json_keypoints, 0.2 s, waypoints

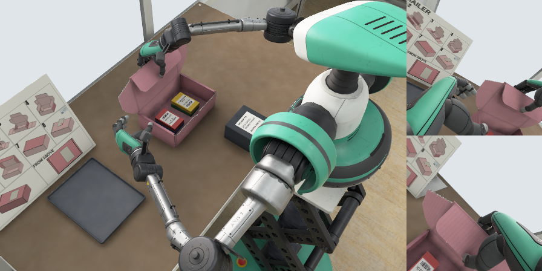R 603 54 197, -1 1 -100, 97 24 0, 40, tips 15 15 124, 21 70 125, 4 70 125, -13 70 122, -28 75 110. L 503 239 180, 37 -87 -31, -92 -39 -1, 66, tips 15 -5 124, 21 -84 125, 4 -89 125, -12 -89 122, -27 -85 109. Base. Camera -107 746 1164, 34 -49 -80, -80 -60 3
{"right": {"points": [603.4, 52.8, 316.5, 573.6, 46.6, 196.7, 631.9, 61.0, 196.4], "thumb": [14.9, 14.8, 124.3], "index": [21.2, 70.2, 125.2], "middle": [4.3, 69.5, 125.1], "ring": [-12.9, 70.2, 121.7], "little": [-27.6, 75.0, 109.6]}, "left": {"points": [458.5, 344.1, 216.9, 463.7, 222.4, 179.3, 543.0, 256.1, 180.1], "thumb": [15.0, -5.2, 124.3], "index": [20.7, -83.6, 125.3], "middle": [4.0, -89.0, 125.2], "ring": [-12.1, -89.1, 121.7], "little": [-27.2, -85.0, 109.3]}, "base": [0.0, 0.0, 0.000]}

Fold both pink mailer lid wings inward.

{"right": {"points": [604.0, 52.4, 316.1, 576.8, 46.9, 196.1, 630.6, 60.2, 196.1], "thumb": [14.8, 15.9, 124.3], "index": [21.2, 66.2, 125.2], "middle": [4.3, 64.5, 125.1], "ring": [-12.9, 65.2, 121.7], "little": [-27.6, 71.0, 109.6]}, "left": {"points": [471.1, 350.6, 221.5, 479.3, 232.2, 182.6, 543.7, 256.3, 183.8], "thumb": [15.0, -16.2, 124.3], "index": [20.7, -78.0, 125.2], "middle": [4.0, -78.0, 125.2], "ring": [-12.1, -78.1, 121.7], "little": [-27.2, -79.9, 109.3]}, "base": [-0.2, 0.0, -0.001]}
